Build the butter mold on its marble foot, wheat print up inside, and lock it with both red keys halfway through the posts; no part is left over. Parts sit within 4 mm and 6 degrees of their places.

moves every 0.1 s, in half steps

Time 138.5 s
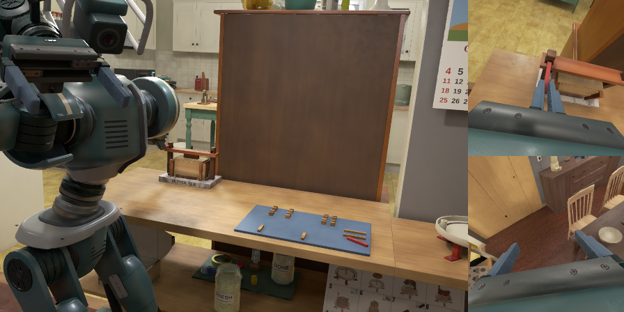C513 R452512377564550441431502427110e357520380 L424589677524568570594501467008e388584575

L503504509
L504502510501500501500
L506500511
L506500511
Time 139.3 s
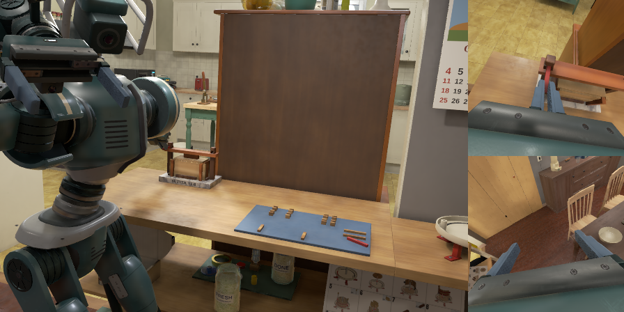C513 R452512377564550441431502427110e357520380 L426590681523568570594502467008e389584579

L504500510
L506500511
L503500511
L503500511
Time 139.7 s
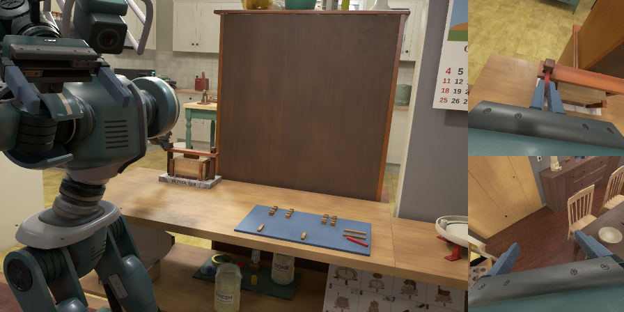C513 R452512377564550441431502427110e357520380 L427590683523568570594502467008e390584581

L504500510
L504500510
L503500511
L504500513
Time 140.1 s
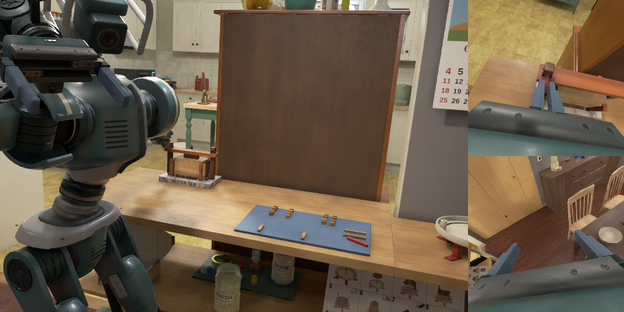C513 R452512377564550441431502427110e357520380 L427590686523568570594502467008e391583583

L506498511
L504500510
L503500509
L501500507
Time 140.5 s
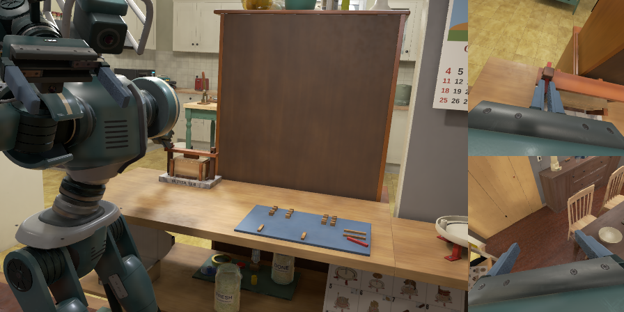C513 R452512377564550441431502427110e357520380 L428590688523568570594502467008e392582585

hold
hold
L500500500500500500511
hold
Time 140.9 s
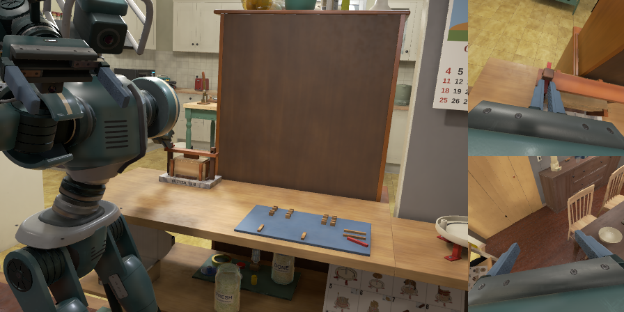C513 R452512377564550441431502427110e357520380 L428590688523568570594502467014e392582585

hold
hold
hold
L501494499
L501486499
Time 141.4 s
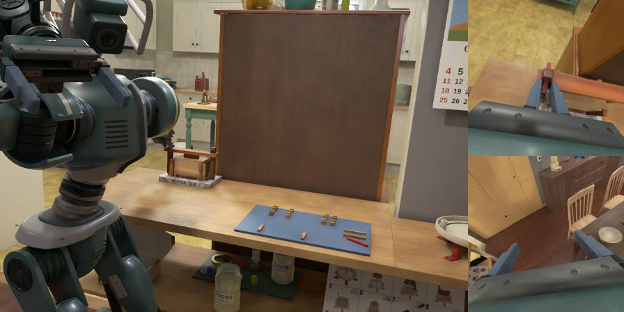C513 R452512377564550441431502427110e357520380 L428589688523568570594502467019e392582585

L506476492
L511470477
L520474463500506500500
L529486455500516500500
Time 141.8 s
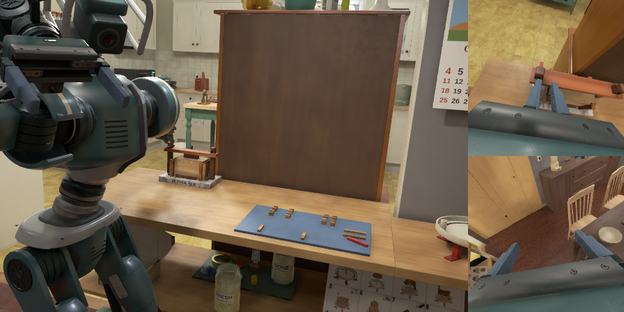C513 R452512377564550441431502427110e357520380 L432583683526567569593502464019e390581585

L541498448500526500500e493510476
L553504440500534500495e496512473
L564508431500536500500
L573512426499538499500
